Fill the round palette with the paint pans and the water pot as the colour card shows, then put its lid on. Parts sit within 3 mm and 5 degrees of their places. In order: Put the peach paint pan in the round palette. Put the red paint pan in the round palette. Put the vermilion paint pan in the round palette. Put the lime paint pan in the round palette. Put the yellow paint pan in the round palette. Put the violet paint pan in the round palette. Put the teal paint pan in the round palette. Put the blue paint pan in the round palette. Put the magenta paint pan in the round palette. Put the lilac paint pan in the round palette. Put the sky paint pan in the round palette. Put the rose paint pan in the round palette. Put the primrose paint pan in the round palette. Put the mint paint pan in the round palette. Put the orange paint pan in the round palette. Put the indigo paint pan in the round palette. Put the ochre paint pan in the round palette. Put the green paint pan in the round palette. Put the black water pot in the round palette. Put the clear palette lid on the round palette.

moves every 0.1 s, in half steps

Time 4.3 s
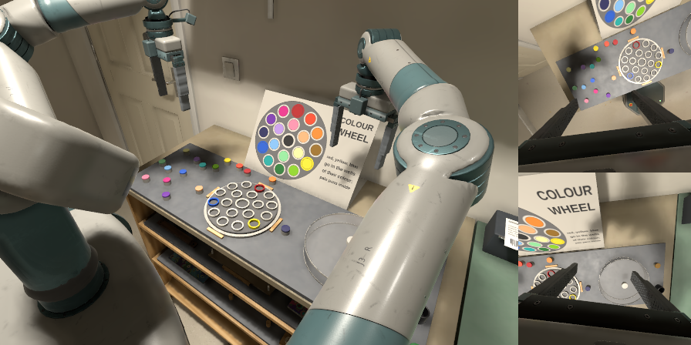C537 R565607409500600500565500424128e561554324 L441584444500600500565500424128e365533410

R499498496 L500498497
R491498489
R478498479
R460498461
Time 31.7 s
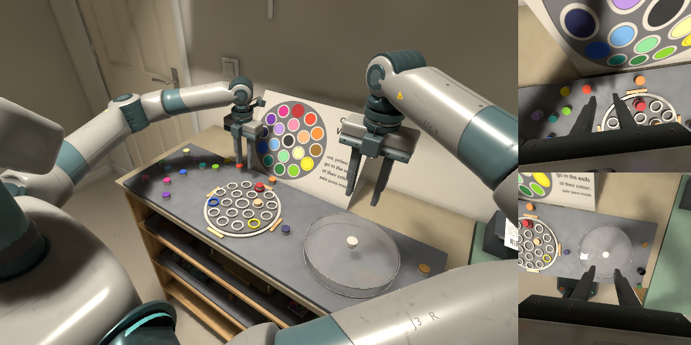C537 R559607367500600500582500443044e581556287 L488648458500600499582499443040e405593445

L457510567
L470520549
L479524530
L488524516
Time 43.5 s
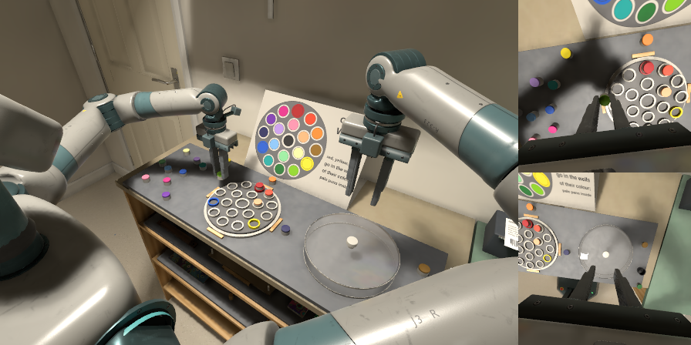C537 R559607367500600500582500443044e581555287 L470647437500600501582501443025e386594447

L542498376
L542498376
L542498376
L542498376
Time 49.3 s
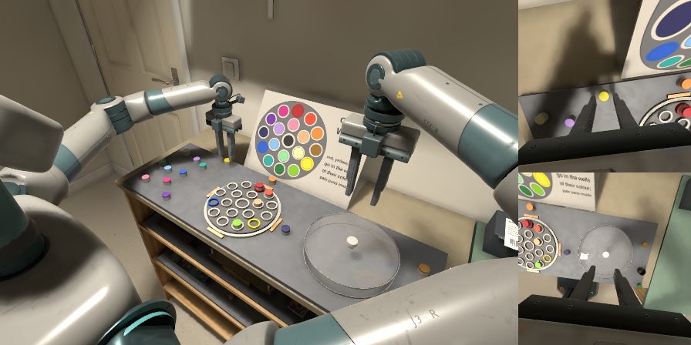C537 R558607367500600500582500443044e581555287 L470654476500600500582500443040e390596447

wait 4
L500498497
hold
hold
L500516497
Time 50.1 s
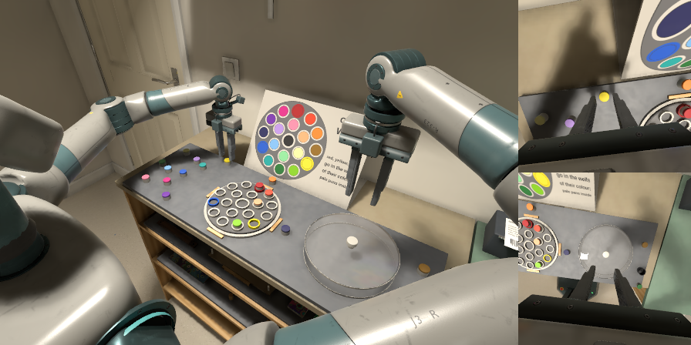C537 R558607367500600500582500443044e581555287 L470654476500600500582500443040e390596447

L500532497
L500534497
L500522500
hold
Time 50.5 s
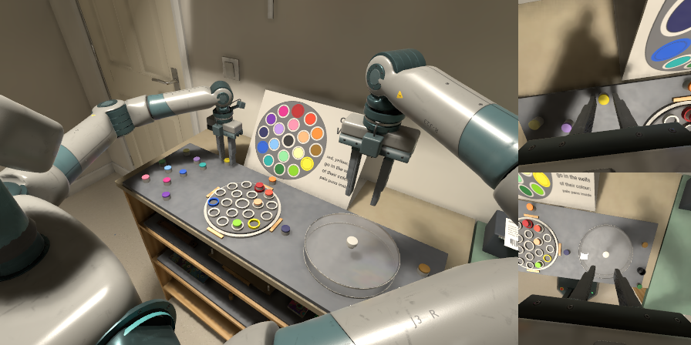C537 R558607367500600500582500443044e581555287 L470658476500600500582500443040e390598447

L499502499
hold
L499498499500500500460
L499498499
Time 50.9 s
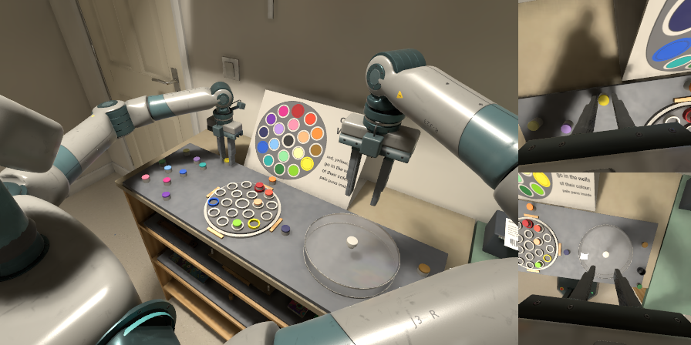C537 R558607367500600500582500443044e581555287 L471659476500600500582500443034e390599447

hold
hold
L499488499
L499468499
L501448487
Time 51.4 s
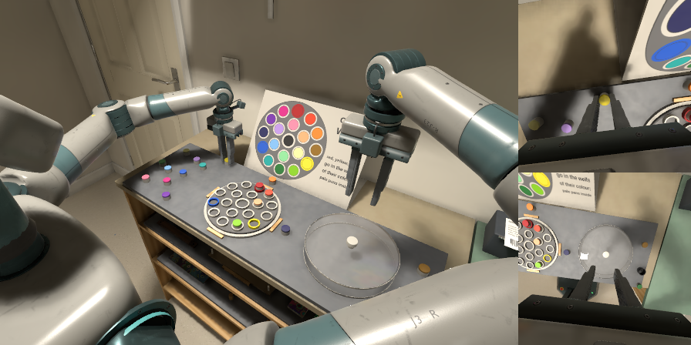C537 R558607367500600500582500443044e581555287 L471658476500600500582500443025e391598447

L508436466
L520438436e513468498
L530446406
L536462385
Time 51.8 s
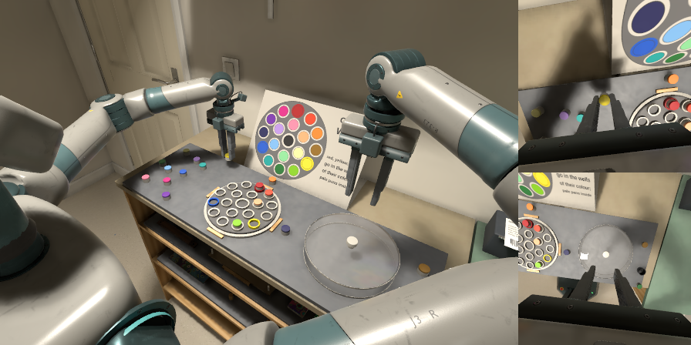C537 R558607367500600500582500443044e581555287 L473648468500600501582500443025e391593447

L540480372
L543492366
L543498363
L543498363e551500493
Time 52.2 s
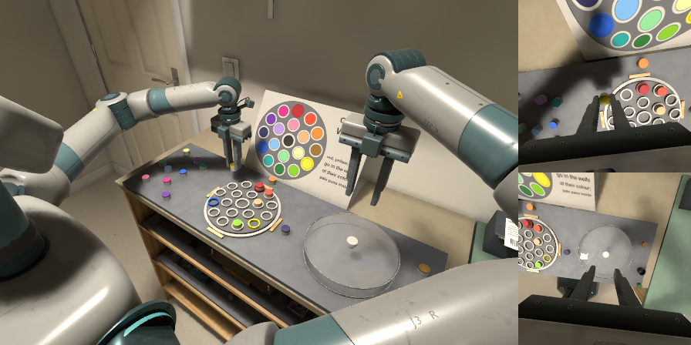C537 R559607367500600500582500443044e581555287 L480645447500600501582501443025e397592446

L543498363
L543498363
L544500362
L543502363
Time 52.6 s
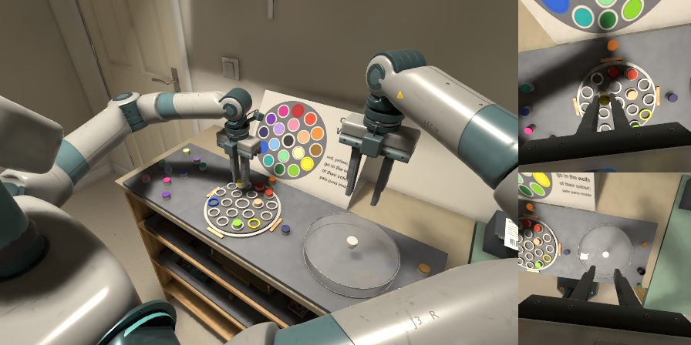C537 R559607367500600500582500443044e581555287 L488645424500600501582501443025e407592445

L543510363
L540516372
L536524385
L528524408
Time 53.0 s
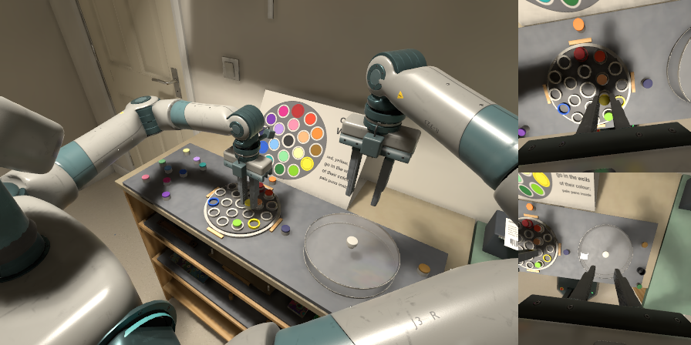C537 R559607367500600500582500443044e581555287 L495648403500600501582501443025e421593441

L519524435
L511518460e527506490
L502510480
hold
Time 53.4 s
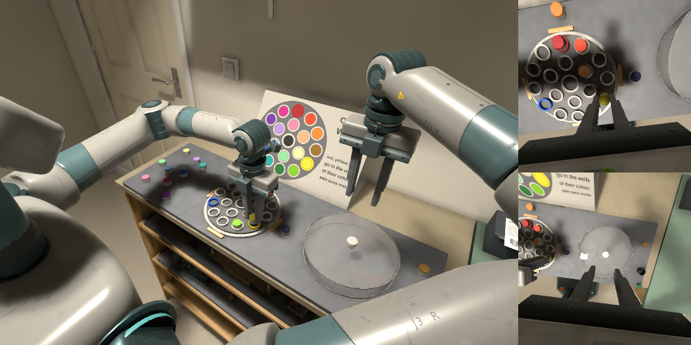C537 R559607367500600500582500443044e581555287 L498652394500600500582501443025e427595438

hold
hold
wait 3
L496498501
hold
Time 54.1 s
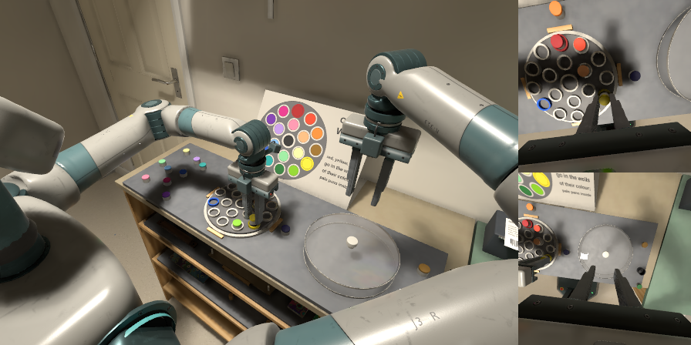C537 R559607367500600500582500443044e581555287 L498652394500600500582500443025e427595438

hold
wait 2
L499508499
L499518499
L497522500
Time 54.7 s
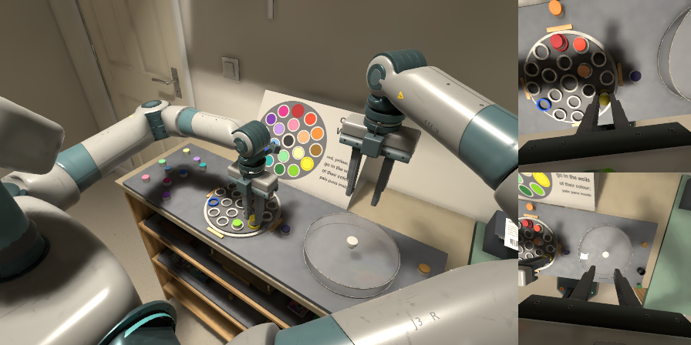C537 R559607367500600500582500443044e581555287 L498653394500600500582500443025e427595438

L497518500
hold
hold
hold
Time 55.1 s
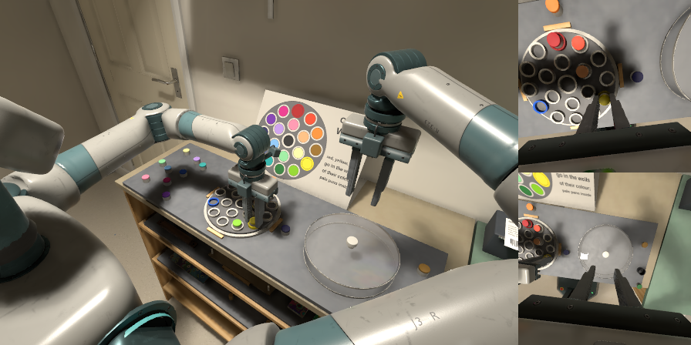C537 R559607367500600500582500443044e581555287 L498655394500600500582500443025e426597438

L496502499500500500510
hold
hold
hold
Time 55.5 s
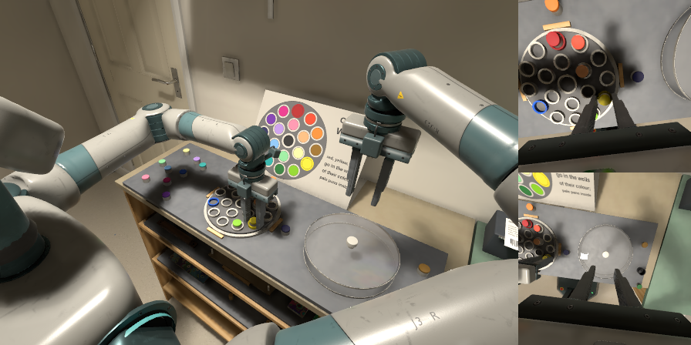C537 R559607367500600500582500443044e581555287 L498656394500600500582500443035e426597438

L499486499
L499468499
L489456503
L469458512
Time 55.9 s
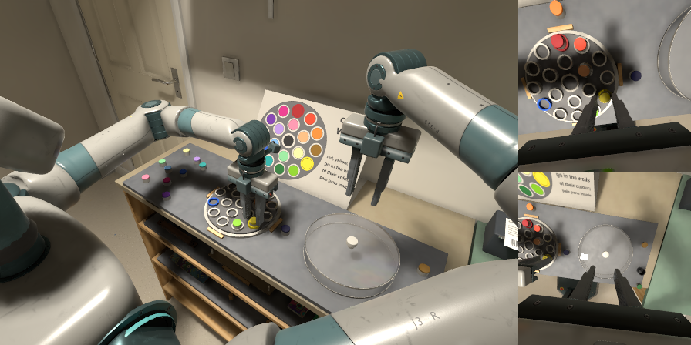C537 R559607367500600500582500443044e581555287 L497651394500600500582500443035e426595438

L442470525500500500505
L414482537
L395492546
L382496550
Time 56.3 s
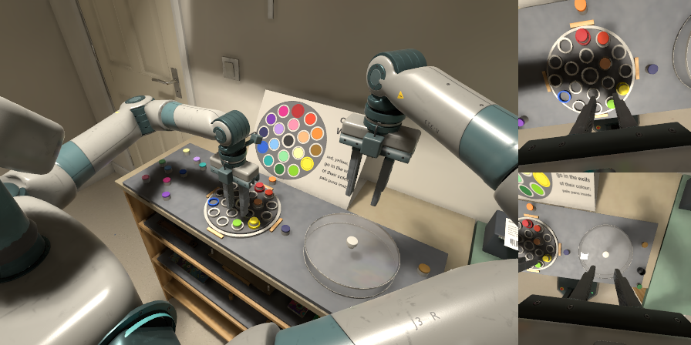C537 R559607367500600500582500443044e581555287 L484648400500600500582500443040e414593443

L378498552
L378498552
L378500552
L376500553
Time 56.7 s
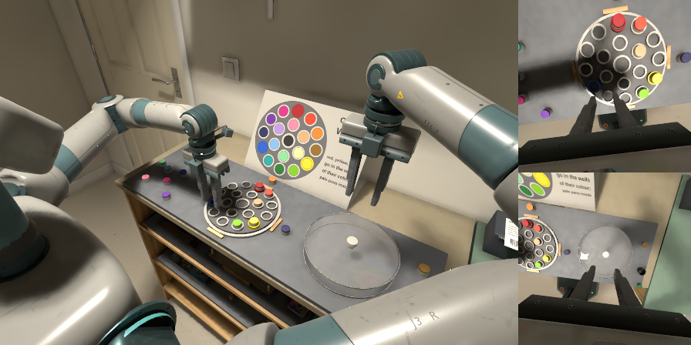C537 R559607367500600500582500443044e581555287 L466648408500600500582500443040e392595447

L376498553
L376498553
L378500552
L378506552e352500474
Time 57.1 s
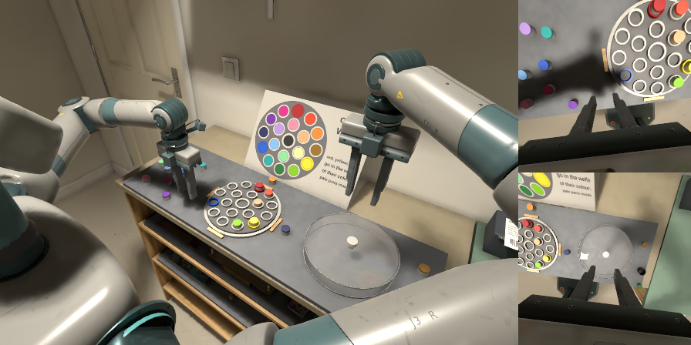C537 R558607367500600500582500443044e581555287 L444648418500600500582500442040e367596446

L383514549
L396520544
L417524534
L441522524
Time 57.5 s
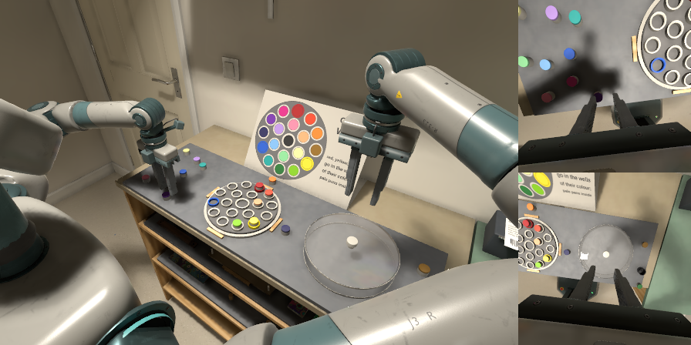C537 R558606367500600500582500443044e581555287 L427652426500600500582500443040e346596440

L463518515
hold
hold
hold
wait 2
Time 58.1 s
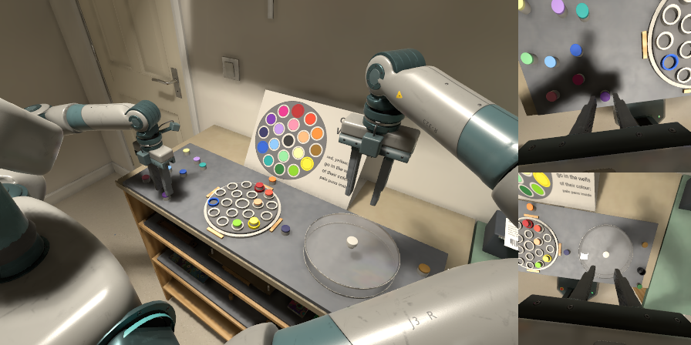C537 R558607367500600500582500443044e581555287 L424654427500600500582500443040e340598438

hold
L501498496
hold
hold
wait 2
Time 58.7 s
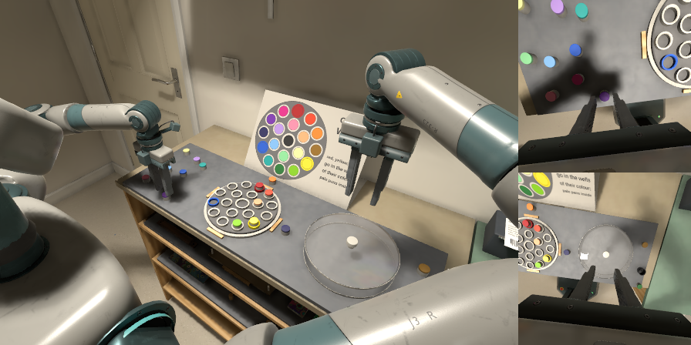C537 R558607367500600500582500443044e581555287 L424654427500600500582500443040e341598438

L500516497
L501532499
L501534499
L501524499
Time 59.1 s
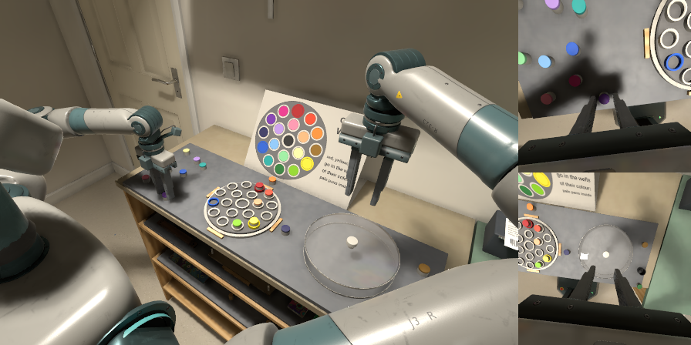C537 R558607367500600500582500443044e581555287 L424658427500600500582500443040e341599438

hold
hold
hold
L499498499500500500460
hold
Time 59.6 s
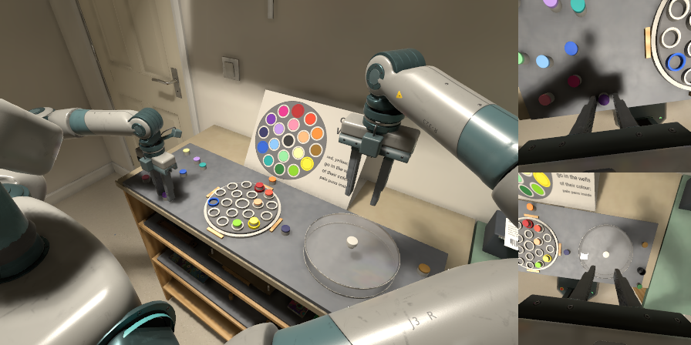C537 R558607367500600500582500443044e581555287 L424659427500600500582500443037e341600438

hold
hold
L499496499
L499480499
L503460500
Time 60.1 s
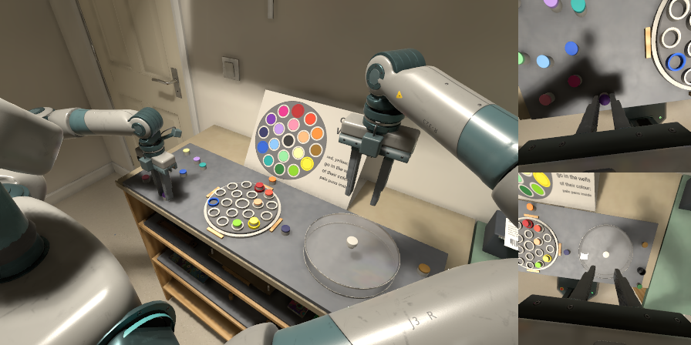C537 R558607367500600500582500443044e581555287 L424659427500600500582500443025e341600438

L520440502
L541434504
L569448509
L592464514
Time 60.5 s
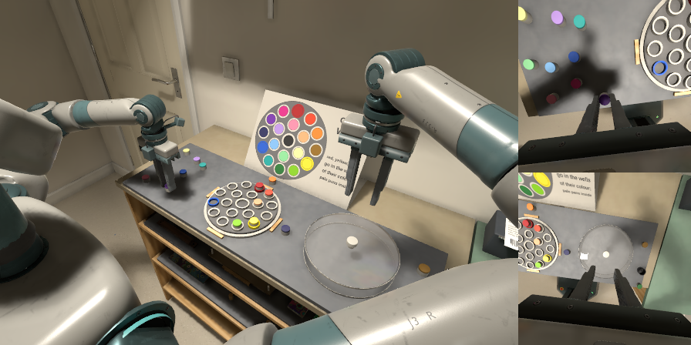C537 R558606367500600500582499443044e581555287 L430649428500600500582500443025e347596441

L609482517
L618492519e621492531
L621496519
L622498518
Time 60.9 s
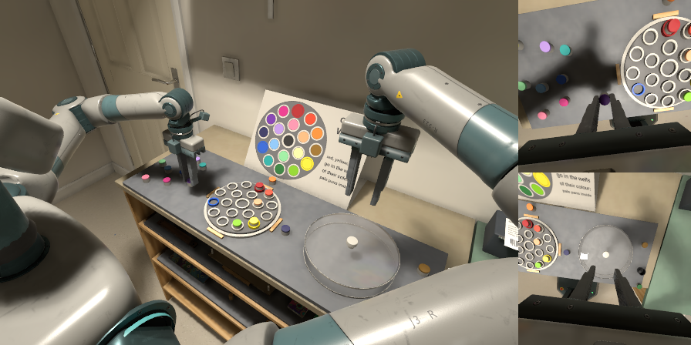C537 R558606367500600500582499443044e581555287 L448647431499600499582501443025e367595446

L621500516
L619502518
L608510518
L594518515
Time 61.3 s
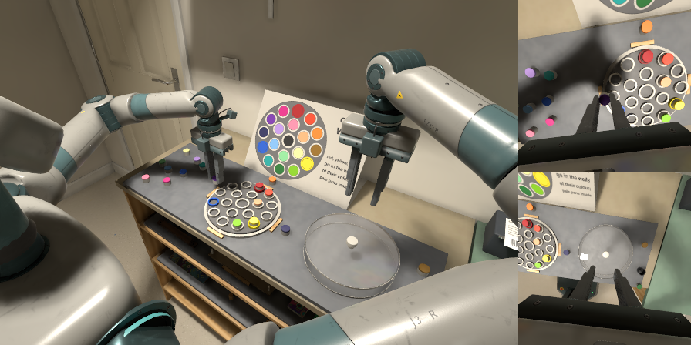C537 R559607367500600500582500443044e581555287 L468647434499600499582501443025e386595447

L570524512
L547522506
L524514504
hold
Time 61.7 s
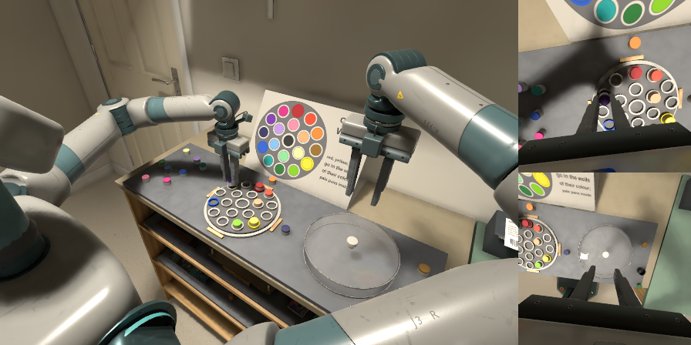C537 R559607367500600500582500443044e581555287 L478651436499600500582501443025e395597446

L500500500
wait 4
L497498500
hold
hold
L497510500
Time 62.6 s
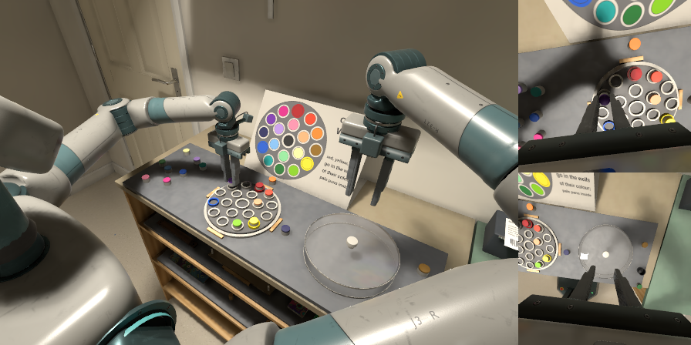C537 R559607367500600500582500443044e581555287 L478651436500600500582500443025e395597446

L494518500
L494522500
L497518500
hold
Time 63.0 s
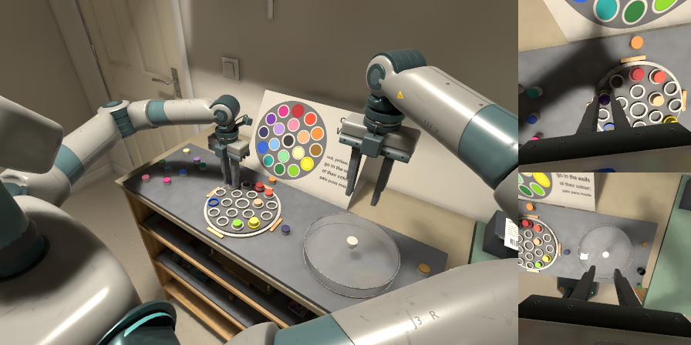C537 R559607367500600500582500443044e581555287 L478654436500600500582500442025e395599447

hold
hold
L497500500500500500510
hold
